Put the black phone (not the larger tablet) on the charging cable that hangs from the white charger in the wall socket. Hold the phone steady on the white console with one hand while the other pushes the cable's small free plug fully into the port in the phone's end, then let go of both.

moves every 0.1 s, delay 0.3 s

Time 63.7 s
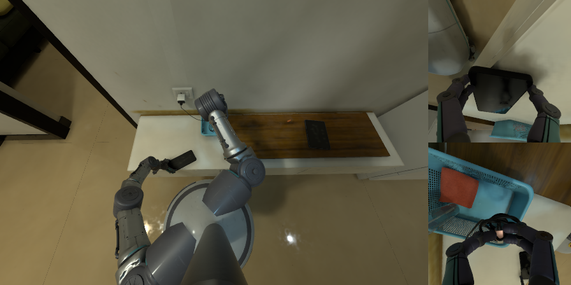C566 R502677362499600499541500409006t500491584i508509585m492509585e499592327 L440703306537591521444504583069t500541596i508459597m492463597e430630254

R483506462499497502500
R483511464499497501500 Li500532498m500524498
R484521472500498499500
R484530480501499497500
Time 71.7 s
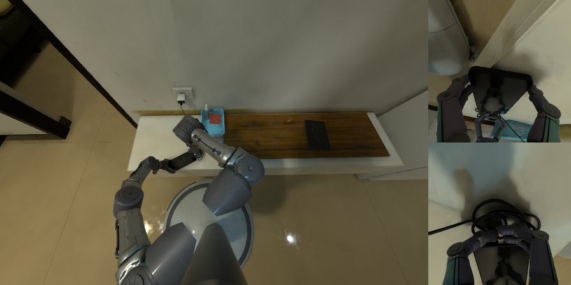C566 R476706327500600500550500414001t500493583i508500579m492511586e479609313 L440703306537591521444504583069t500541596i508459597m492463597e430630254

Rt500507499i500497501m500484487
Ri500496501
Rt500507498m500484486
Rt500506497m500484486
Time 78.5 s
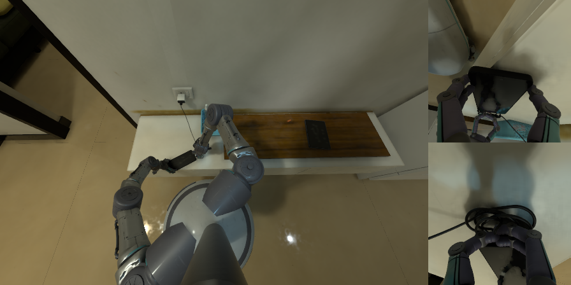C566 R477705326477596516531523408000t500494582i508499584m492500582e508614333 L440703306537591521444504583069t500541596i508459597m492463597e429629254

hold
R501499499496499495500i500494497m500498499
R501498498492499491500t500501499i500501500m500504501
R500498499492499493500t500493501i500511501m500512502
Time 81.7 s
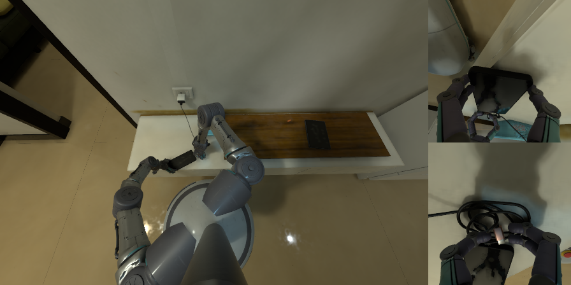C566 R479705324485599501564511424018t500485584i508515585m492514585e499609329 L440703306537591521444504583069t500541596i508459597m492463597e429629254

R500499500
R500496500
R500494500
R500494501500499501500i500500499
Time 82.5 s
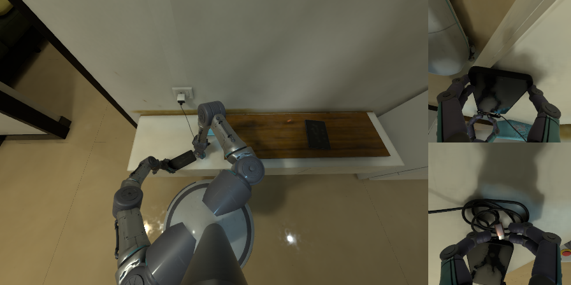C566 R479703324485599501565511425019t500485584i508515585m492515586e499608330 L440703306537591521444504583069t500541596i508459597m492463597e429629254

R501503501498493499500
R500506501
R500506500
R500505500
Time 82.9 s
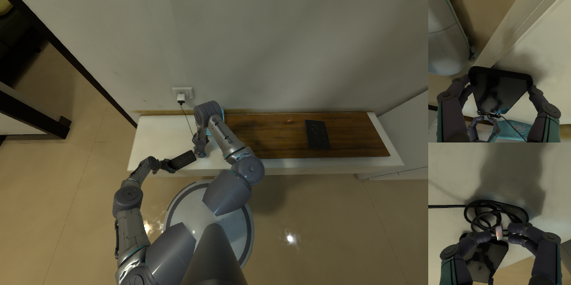C566 R480703325487599492578505437018t500485584i508514585m492514585e496606328 L440703306537591521444504583069t500541596i508459597m492463597e429629254

hold
hold
hold
R500500500500500501500t500501500i500499500m500499500
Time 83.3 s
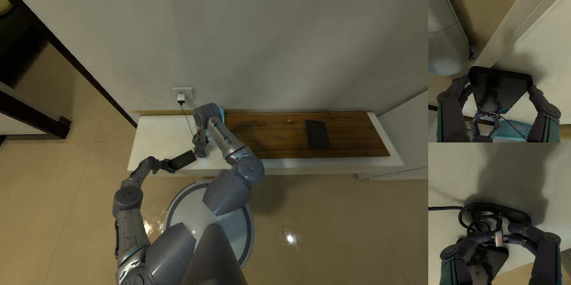C566 R480706325487599492578505438018t500485584i508514584m492514584e495609327 L440703306537591521444504583069t500541596i508459597m492463597e429629254

R500500500500500502500t500505500i500495500m500495500
hold
hold
Rt500503500i500495500m500495500
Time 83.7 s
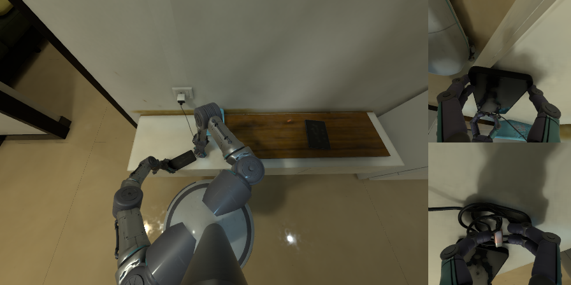C566 R480706325486599492578506438017t500485584i508514584m492514584e496609328 L440703306537591521444504583069t500541596i508459597m492463597e429629254

Rt500503500
Rt500498500i500495500
Ri500495500m500501500
R500499500i500495500
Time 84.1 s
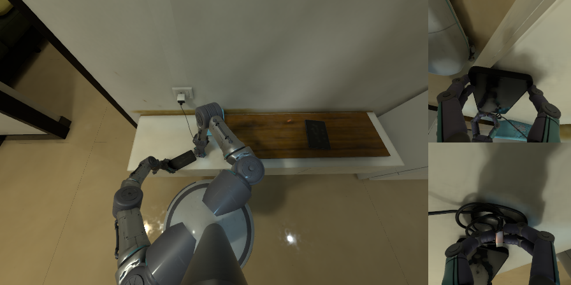C566 R480706325486599492578506438008t500490584i508509584m492509585e497609328 L440703306537591521444504583069t500541596i508459597m492463597e429629254

R500498500i500495500
R500496500i500495500
R500495500i500495500
R500497500t500502499i500499499m500499500
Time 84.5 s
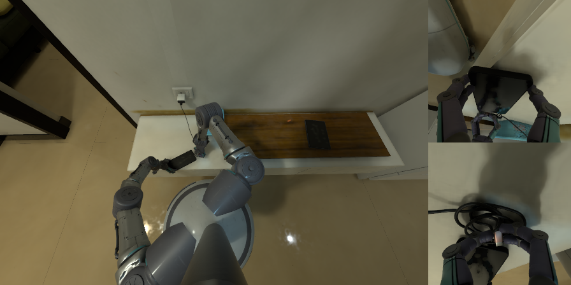C566 R480705325486599492578507438008t500488584i508504585m492509585e497609328 L440703306537591521444504583069t500541596i508459597m492463597e429629254

Rt500507497i500497497m500496498
Rt500510494i500494494m500493496
Rt500511493i500491493m500493496
hold
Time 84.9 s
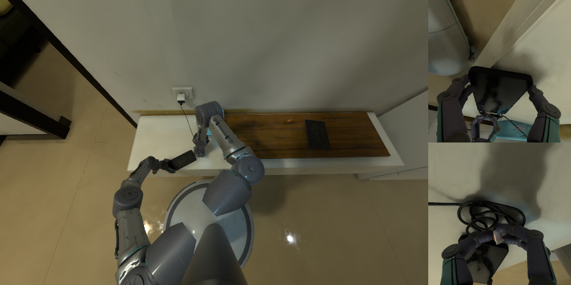C566 R480704325486599492578506438007t500487584i508502586m492509585e497607328 L440703306537591521444504583069t500541596i508459597m492463597e429629254

Rt500509495i500488492m500497499
Rt500505499i500494497m500497500
Ri500494497
Rt500505498i500493496m500497499
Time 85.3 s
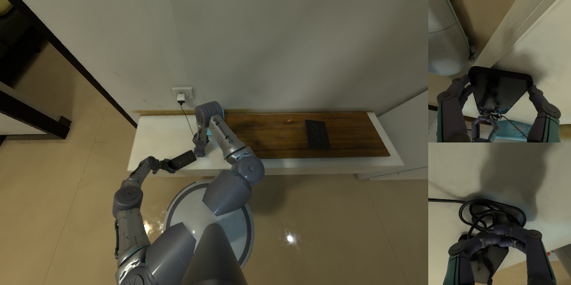C566 R480704325486599492578507438000t500496580i508498582m492502581e497607328 L440703306537591521444504583069t500541596i508459597m492463597e429629254

Rm500496499
Rt500505498i500493496
Ri500493496
Rt500506497m500496498
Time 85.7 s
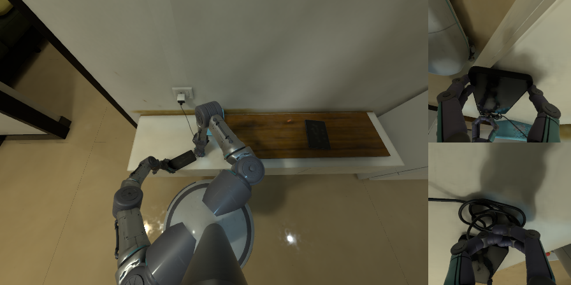C566 R480704325486599492578507438000t500497581i508497583m492501582e497607328 L440703306537591521444504583069t500541596i508459597m492463597e429629254

hold
Rm500496498
Rt500506497i500494496m500496498
Li500536497m500521498
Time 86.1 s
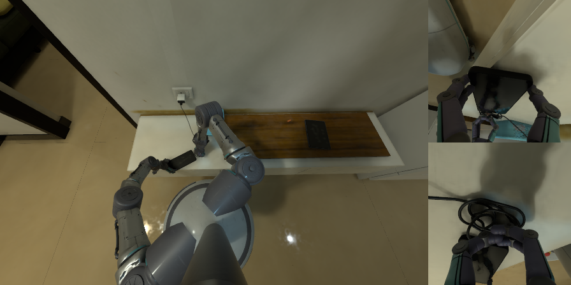C566 R480704325486599492578507438000t500498581i508496583m492500582e497607328 L440703306537591521444504583069t500541596i508459597m492463597e429629254

hold
Rt500505496m500495497
hold
hold
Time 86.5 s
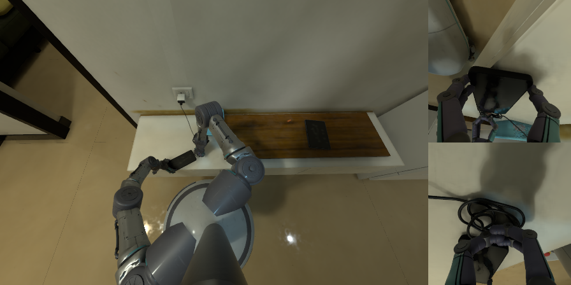C566 R480704325486599492578507438000t500500581i508495583m492500583e497607328 L440703306537591521444504583069t500541596i508459597m492463597e429629254

hold
hold
hold
Rt500505497
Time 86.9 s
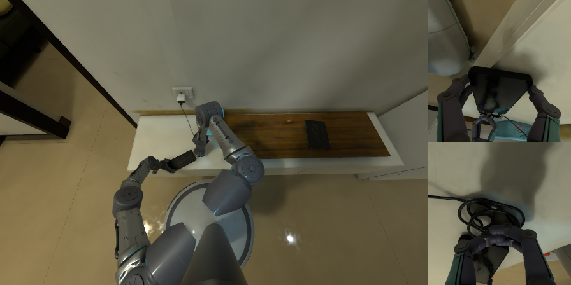C566 R480704325486599492578507438000t500500581i508495583m492499583e497607328 L440703306537591521444504583069t500541596i508459597m492463597e429629254

hold
hold
hold
hold
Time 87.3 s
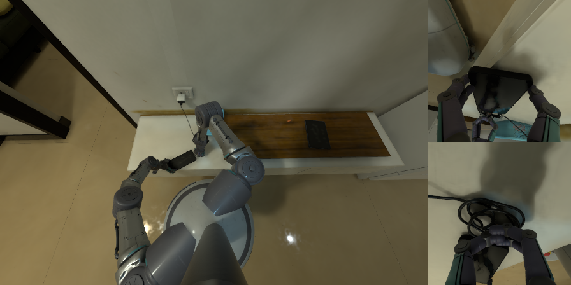C566 R480704325486599492578507438000t500500581i508494583m492499582e497607328 L440703306537591521444504583069t500541596i508459597m492463597e429629254

hold
hold
hold
hold
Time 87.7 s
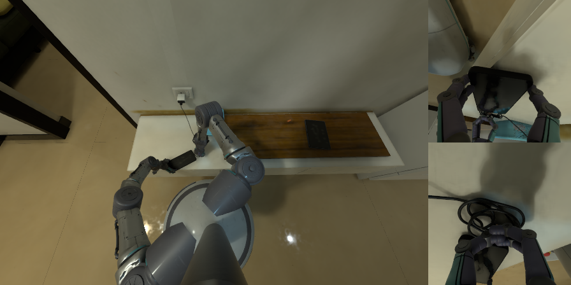C566 R480704325486599492578507438000t500501581i508494583m492499582e497607328 L440703306537591521444504583069t500541596i508459597m492463597e429629254

hold
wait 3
R500493500
R500486500t500500499i500501498m500500499
R500484500501502498500t500493502i500510501m500507501
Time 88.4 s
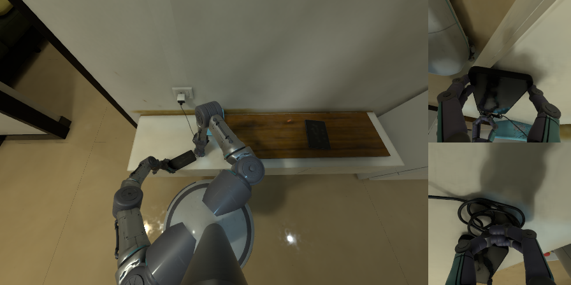C566 R480704325486599492578507438000t500501581i508494583m492499582e497607328 L440703306537591521444504583069t500541596i508459597m492463597e429629254

R499483500502503496500t500487503i500516502m500512502
R499483500503504495500t500488503i500515502m500511502
R500484500504505494500
R500490500
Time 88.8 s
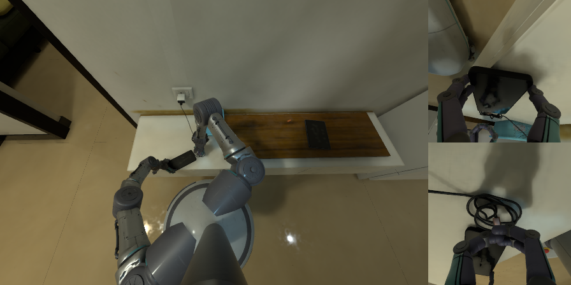C566 R479698325487599494577506436000t500498581i508499583m492502583e496602327 L440703306537591521444504583069t500541596i508459597m492463597e429629254

hold
hold
hold
hold
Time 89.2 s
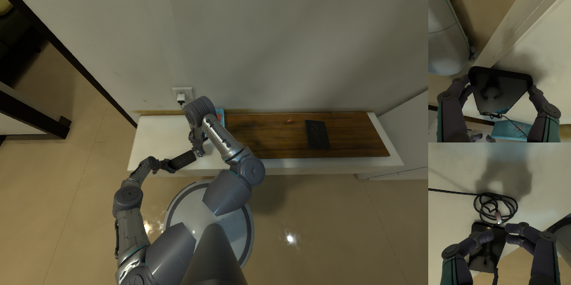C566 R479698323493600498574504433013t500487584i508512585m492512585e490600319 L440708303537591521444504583069t500541596i508459597m492463597e429634251

Rt500496505i500504505m500504505
Rt500485511i500515511m500515511
Rt500473512i500528512m500529512
Rt500470507i500531507m500531507
Ri500521502m500521502
Rt500488499i500511499m500511499
Rt500495499i500504499m500504499
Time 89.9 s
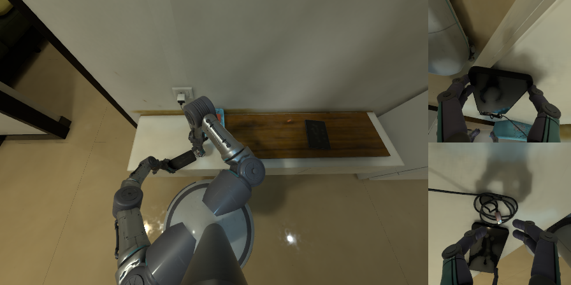C566 R479693326493600498574504433042t500473595i508526596m492526596e490595322 L440703306537591521444504583069t500541596i508459597m492463597e429629254

Ri500502499
Rt500501499i500499499m500499499
Rt500505500i500495500m500495500
Rt500508500i500492500m500492500
Rt500510500i500491500m500491500
Rt500511500i500490500m500490500
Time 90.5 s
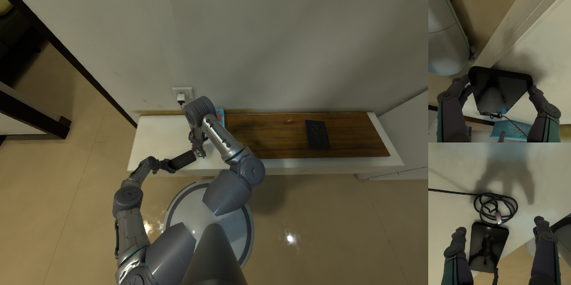C566 R479693326493600498574504433083t500451596i508547597m492548597e490595322 L440703306537591521444504583069t500541596i508459597m492463597e429629254

Rt500508500i500490500m500490500
Rt500506500i500489500m500489500
Rt500505500i500490500m500489500
Rt500505500i500489500m500489500
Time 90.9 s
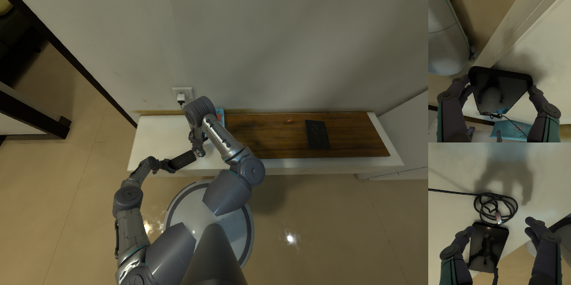C566 R479693326493600498574504433061t500463596i508536597m492536597e490595322 L440703306537591521444504583069t500541596i508459597m492463597e429629254

Rt500506500i500489500m500489500
Rt500508499i500488499m500489499
Rt500508499i500494499m500494499
Rt500509500i500495500m500495500
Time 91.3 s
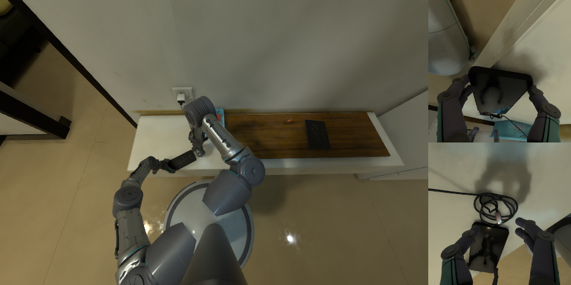C566 R479693326493600498574504433043t500470596i508524597m492524597e490595322 L440703306537591521444504583069t500541596i508459597m492463597e429629254

Rt500509500m500497500
Rt500502500i500497500
Rt500508498i500492498m500492498
Rt500502500i500499500m500499500
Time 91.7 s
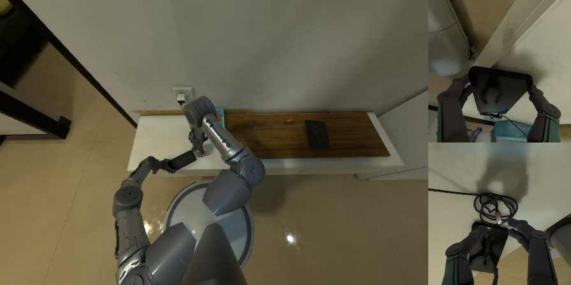C566 R479693326493600498574504433024t500479596i508515597m492515597e490595322 L440703306537591521444504583069t500541596i508459597m492463597e429629254

Rt500503499i500498499m500498499
R500500500t500500501i500503501m500503501
R500501500500499500500
R500502501499498501500
R500503501499498502500
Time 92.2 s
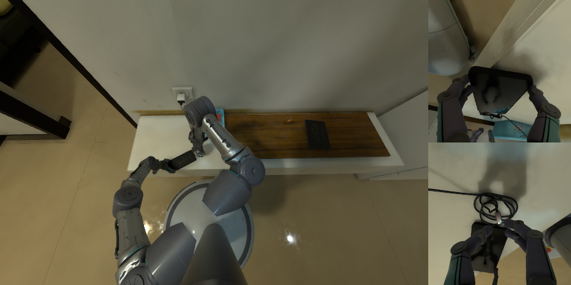C566 R479693326493600498574504433014t500485595i508511596m492511596e490595322 L440703306537591521444504583069t500541596i508459597m492463597e429629254

R501503500499498502500
R501502500499498502500
R500502500499498503500
R500503500499498503500
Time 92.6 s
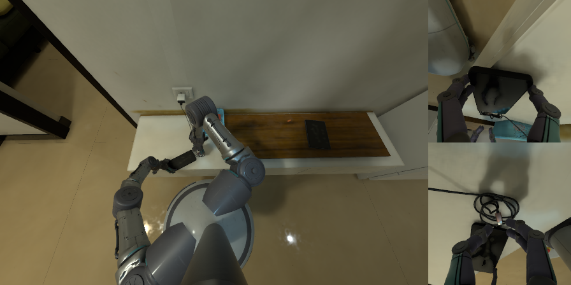C566 R479694326492600497576504435016t500485596i508513597m492513597e491597323 L440703306537591521444504583069t500541596i508459597m492463597e429629254

R500503501499498502500
R500502501499498502500
R500502500499498502500
R501503500500498502500
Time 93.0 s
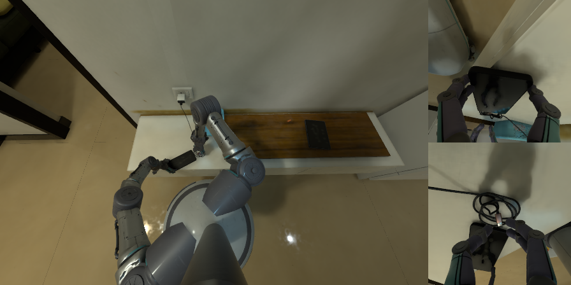C566 R479696326488599495577506437017t500485596i508513597m492513597e495598326 L440703306537591521444504583069t500541596i508459597m492463597e429629254

R501503501500498502500
R500502501499498502500
R500502500499498502500
R501503500499498502500
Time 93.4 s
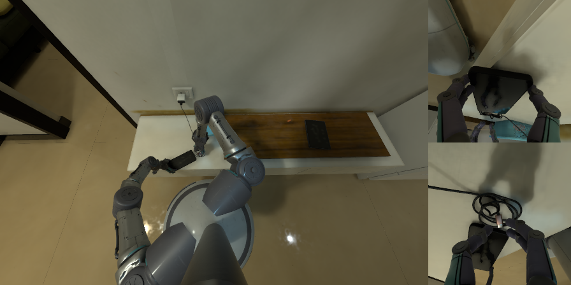C566 R480697326485599494579508439017t500485596i508513597m492513597e497600328 L440703306537591521444504583069t500541596i508459597m492463597e429629254

R501503501499498502500
R500503501499498502500
R500503500499498502500
R500502500499498502500
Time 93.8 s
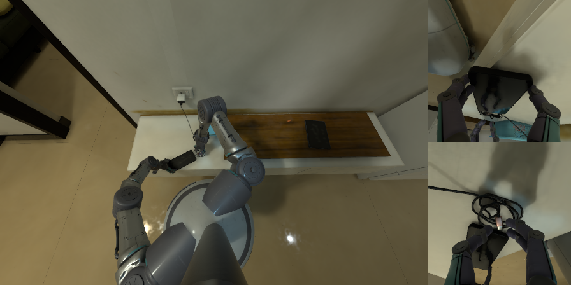C566 R480698327482598492581510442017t500485596i508513597m492513597e500602329 L440703306537591521444504583069t500541596i508459597m492463597e429629254

R500502500499498502500
hold
R500500500500499501500
hold
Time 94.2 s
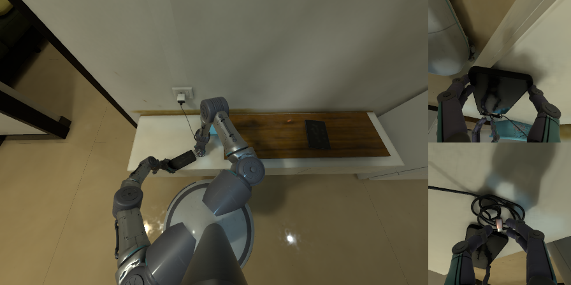C566 R480699327480597489582511444017t500485596i508513597m492513597e502603331 L440703306537591521444504583069t500541596i508459597m492463597e429629254

hold
R500502500
R499505500
R499506499
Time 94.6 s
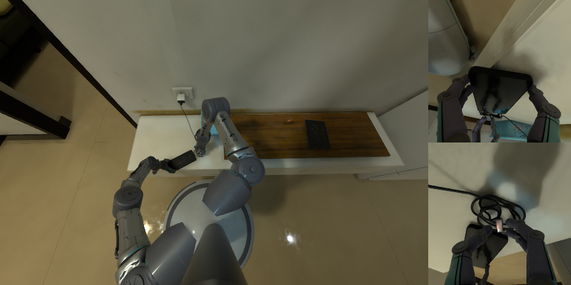C566 R480700327479597489583512445017t500485596i508513597m492513597e503604331 L440703306537591521444504583069t500541596i508459597m492463597e429629254

R499505499
R499503500
R499502499
hold
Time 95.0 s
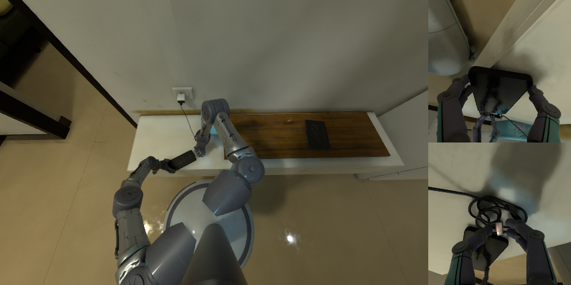C566 R479702327479597489583512445017t500485596i508513597m492513597e503606331 L440703306537591521444504583069t500541596i508459597m492463597e429629254

R500501500
hold
hold
R500501500498500498500i500501500
